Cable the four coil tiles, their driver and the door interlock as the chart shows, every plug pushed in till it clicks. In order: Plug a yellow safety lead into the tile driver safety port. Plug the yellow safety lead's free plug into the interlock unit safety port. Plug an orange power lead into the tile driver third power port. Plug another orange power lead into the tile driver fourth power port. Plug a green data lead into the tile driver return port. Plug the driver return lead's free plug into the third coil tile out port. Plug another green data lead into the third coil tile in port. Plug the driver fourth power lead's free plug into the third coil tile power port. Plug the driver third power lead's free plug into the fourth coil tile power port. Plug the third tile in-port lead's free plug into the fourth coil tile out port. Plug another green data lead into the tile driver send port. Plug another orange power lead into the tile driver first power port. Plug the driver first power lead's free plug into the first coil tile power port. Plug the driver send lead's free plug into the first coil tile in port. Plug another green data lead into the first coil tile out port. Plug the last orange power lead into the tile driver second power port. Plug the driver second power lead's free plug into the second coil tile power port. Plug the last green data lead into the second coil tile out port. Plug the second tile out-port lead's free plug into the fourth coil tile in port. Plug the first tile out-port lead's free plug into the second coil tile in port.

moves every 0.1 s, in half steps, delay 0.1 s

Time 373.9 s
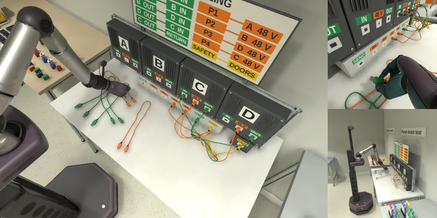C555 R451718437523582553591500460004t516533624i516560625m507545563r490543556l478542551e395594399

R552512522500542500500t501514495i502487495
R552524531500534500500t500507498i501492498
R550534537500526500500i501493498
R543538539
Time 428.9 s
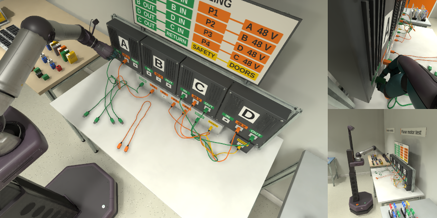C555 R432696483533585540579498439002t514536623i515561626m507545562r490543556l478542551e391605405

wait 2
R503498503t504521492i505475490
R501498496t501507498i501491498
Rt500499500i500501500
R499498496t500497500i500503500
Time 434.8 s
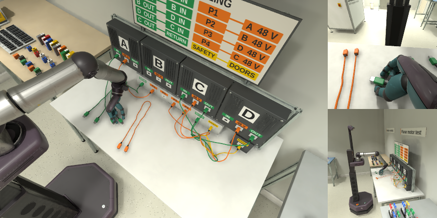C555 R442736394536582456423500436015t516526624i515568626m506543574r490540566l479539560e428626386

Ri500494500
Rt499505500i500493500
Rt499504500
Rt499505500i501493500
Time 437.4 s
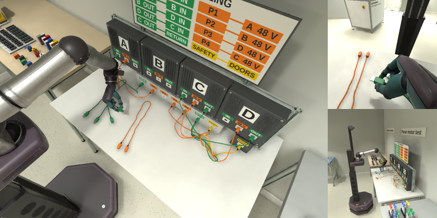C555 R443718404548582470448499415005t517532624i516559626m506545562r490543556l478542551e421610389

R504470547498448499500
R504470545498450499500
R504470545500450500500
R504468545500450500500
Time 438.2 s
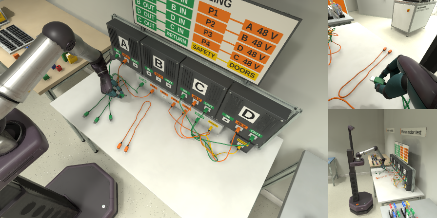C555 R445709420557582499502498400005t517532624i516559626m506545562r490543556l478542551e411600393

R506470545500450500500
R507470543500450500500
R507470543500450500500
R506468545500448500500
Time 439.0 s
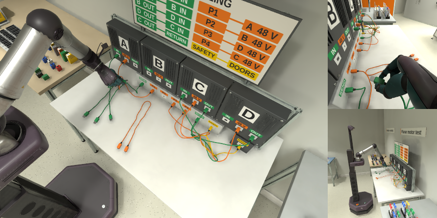C555 R447700436549582529555496416005t517532625i516559626m506545562r490543556l478542551e406589391

R513472549500452500500
R521478553500458500500
R530486558500466500500
R536494558500478500500
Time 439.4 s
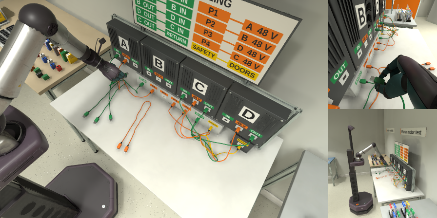C555 R448696445540583540574496433005t517532625i516559626m506545562r490543556l478542551e406586389

R539502554500486500500
R532504542t499512496
R520502524
hold
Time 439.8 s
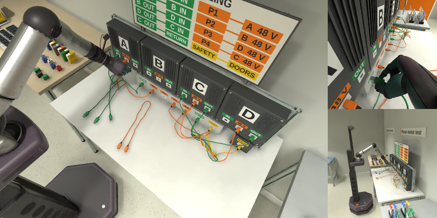C555 R454696454537583542579496439005t516533624i516559626m506545562r490543556l478542551e407589390

hold
hold
hold
R511498505504500501500
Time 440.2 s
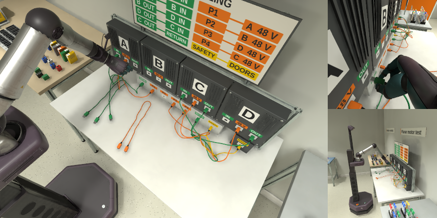C555 R454696455537583543579496439005t516533624i516559626m506545562r490543556l478542551e407590390

R519498514505502504500
R521498516
R515498512
R512498509
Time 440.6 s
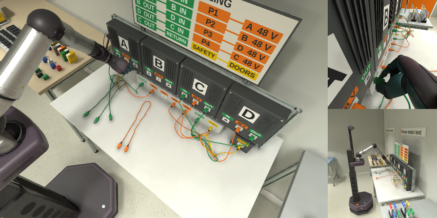C555 R457696457536582544579499438005t516533624i516559626m506545562r490543556l478542551e409591390

R510498509
hold
hold
Rt502511497
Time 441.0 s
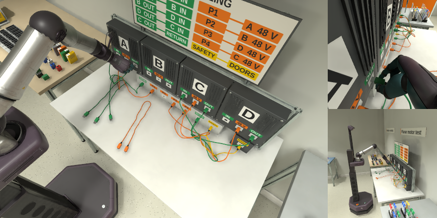C555 R458696458536582544579499438005t515533624i516559626m506545562r490543556l478542551e409592391

Rt503514496i503485494
Rt503516495i503482493
Rt503519494i503480492
R502498501t504525490i505475489
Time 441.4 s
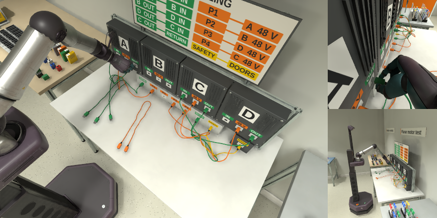C555 R458696459536582544579499438004t515533624i516559626m506545562r490543556l478542551e409592391

R502496501t505530487i506471485
R503496503i506470485
R505496505
R506498508
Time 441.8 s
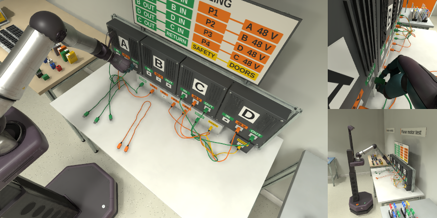C555 R458696459536582544579499438003t515533624i516559626m506545562r490543556l478542551e409592391

R505498512
R506498516
R507498519
R509498521
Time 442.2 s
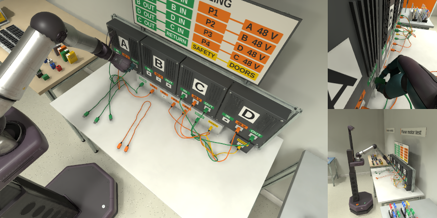C555 R459696460536583544578499438003t515534624i516559626m506545562r490543556l478542551e409594391

R509498521
hold
hold
R505498514
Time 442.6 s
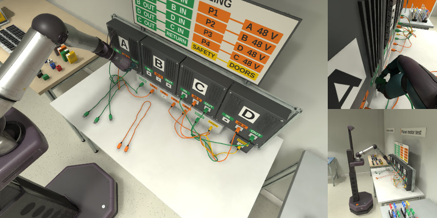C555 R459696461536583543578498438003t514534624i516560626m506545562r490543556l478542551e409595392

hold
Rt504528488
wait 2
R501498502t503515495i503483494
R499498496t501500500i500499500
R500498494t501498500i500502500
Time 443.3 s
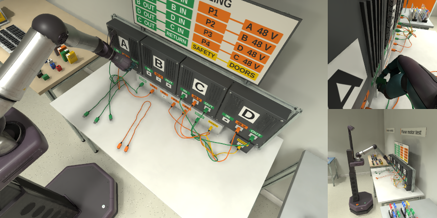C555 R459696461536583543578499438003t513535623i515561626m506545562r490543556l478542551e409594392

R500498494t501496500i500503500
R494490490t501492500i499507499m500500502r500499502l500499501
R488478482t502492501i500506499m500499507r500496503l500498505
R474466468t502496501i500504500m500499505r500499505l500499504
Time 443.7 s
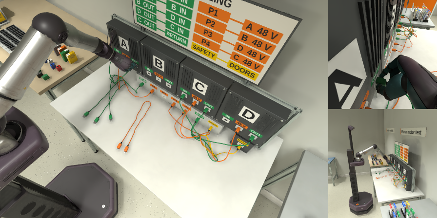C555 R459695461536582544579499438012t514529624i515566626m506545563r490542557l478541551e409592391

R459458453i500501500m500499507r500499504l501498504
R447458442t500501500i500499500m500500505r500501505l501499504
R445464437500504500500m500500505r500499505l501499504
R450474439500510500500
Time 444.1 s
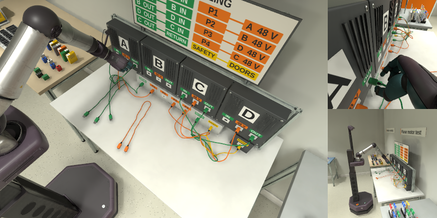C555 R453689454536582544579499438015t515526624i515569626m507543571r490541563l479539557e407583387

R460484441500516500500i500499500m500500502r500500502
R470496442500526500500r500500501l500500501
R478504444499534502500r500500501
R488512447499540502500
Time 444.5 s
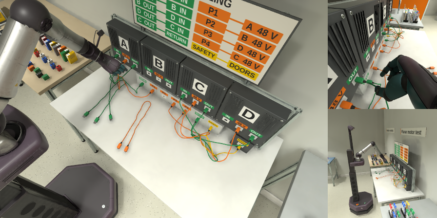C555 R447687445540582541573499431014t515526624i515568626m507543574r490540565l479539559e404579385

R493516450500544500500
R498518454500544500500
R500518456500544500500
R501516459500544500500
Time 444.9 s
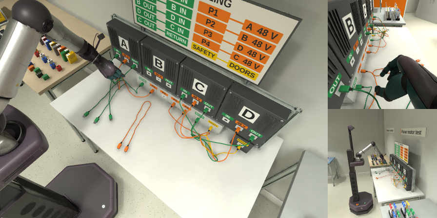C555 R446690437548582531555499416014t515526624i515568626m507543574r490540566l479539560e405582387

R501516459500544500500
R501518459500544500500
R501518459500542500500
R501518459500542500500
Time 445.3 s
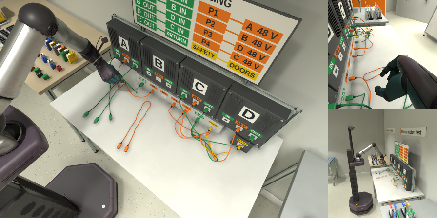C555 R447693431554582519533500406014t515526624i515568626m507543574r490540566l479539560e407587389

R503518459500542500500
R503518459500544500500
R503518459500544500500
R503516459500542500500
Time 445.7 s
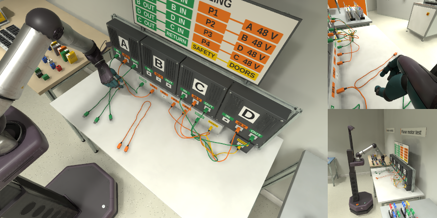C555 R447696424557582506510499401014t515526624i515568626m507543574r490540566l479539560e409591390

R503518459500542500500
R503516459500542500500
R503518457500542500500
R503518457500542500500
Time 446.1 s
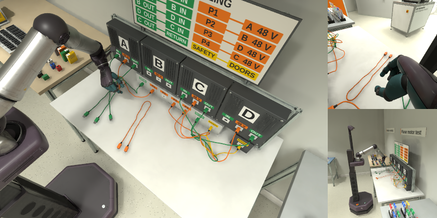C555 R447699417557582492487499401014t515526624i515568626m507543574r490540566l479539560e413595390

R503518459500542500500
R503518459500544500500
R505516460500544500500
R505516458500544500500
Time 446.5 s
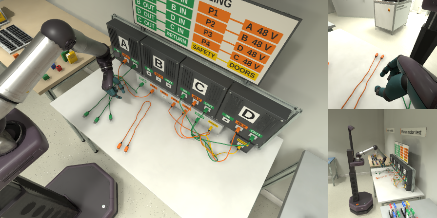C555 R448701411554582479464499407014t515526624i515568626m507543574r490540566l479539560e417599388

R505518458500542500500
R503518457500542500500
R505518460502542501500
R505518460502542501500
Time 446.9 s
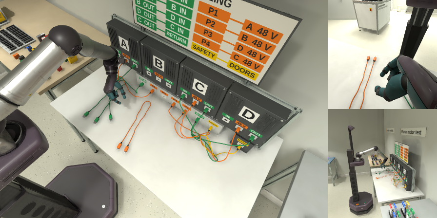C555 R448704404547582467444499417014t515526624i515568626m507543574r490540566l479539560e422602386

R505516458500542500500
R503518457500542500500
R503518457500542500500
R505518458500544500500
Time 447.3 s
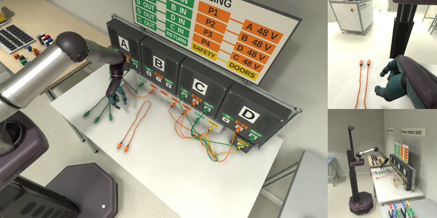C555 R449707397539582457426500432014t515526624i515568626m507543574r490540566l479539560e427605382

R505518458500544500500
R505518458500544500500e544526454
R505518458500542500500e549528443
R505516458500542500500e550530437
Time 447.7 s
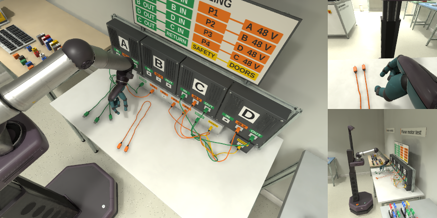C555 R449710391528582449412500452014t515526624i515568626m507543574r490540566l479539560e433609375

R506518456500542500500e546528438
R505516458500542500500e545530435
R505518458500542500500e542528431
R505518458500542500500e541532424
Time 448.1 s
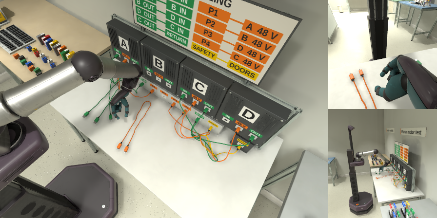C555 R450713384515582444404500473014t515526624i515568626m507543574r490540566l479539560e441613365

R506518456502542501500e540532422
R506518456502544501500e538534413
R506516456500544500500e532530413
R504518455500544500500e529532410
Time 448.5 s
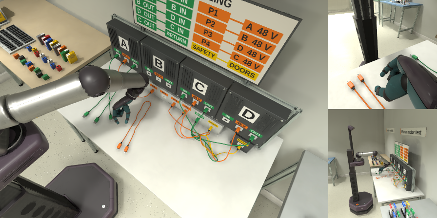C555 R451716377502582443400500496014t515526624i515568626m507543574r490540566l479539560e447618352

R504518454500544500500e525532409
R505522450500546500500e521534406
R505526445500548500500e518542395
R502530449500544500500e513538408
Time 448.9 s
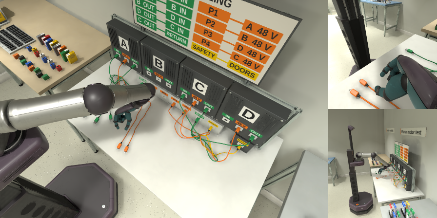C555 R451719370488582444402500521014t515526624i515568626m507543574r490540566l479539560e451623338

R497532451500536500500e507532421
R495530464e505518452
R493526473501512498500
R494518484
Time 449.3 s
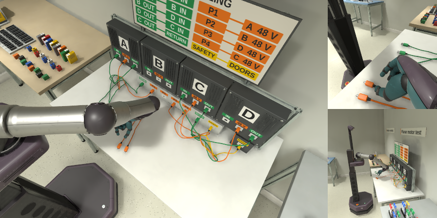C555 R451725363478582447408500538014t515526624i515568626m507543574r490540566l479539560e452627328

hold
hold
hold
hold
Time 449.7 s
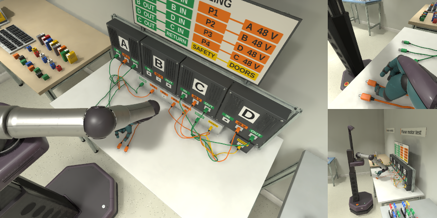C555 R450726362477582447408500540014t515526624i515568626m507543574r490540566l479539560e452628327

hold
hold
R496498501
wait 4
R491518487
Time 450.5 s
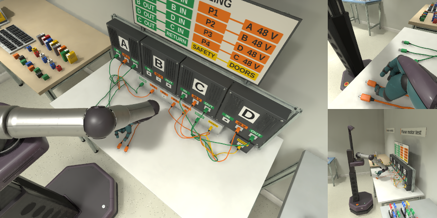C555 R450726362477582447408500540014t515526624i515568626m507543574r490540566l479539560e452628327

R484538475
R480552468
R482552468500502500500
R488536476
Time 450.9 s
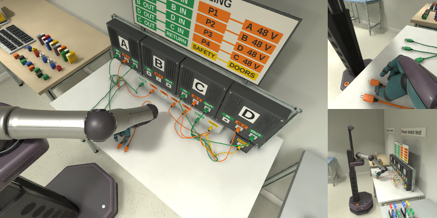C555 R448733358477582447408500540014t515526624i515568626m507543574r490540566l479539560e452631325

R492520485
hold
hold
hold
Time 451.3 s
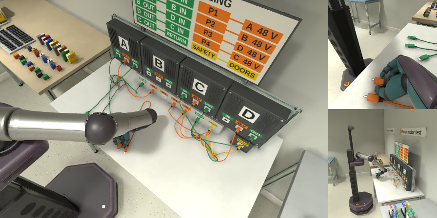C555 R447735356477582447408500540014t515526624i515568626m507543574r490540566l479539560e452632324

Rt500505500i500495500
hold
R498500499i500494500
Rt500504500i501494500
Rt499504500i500494500
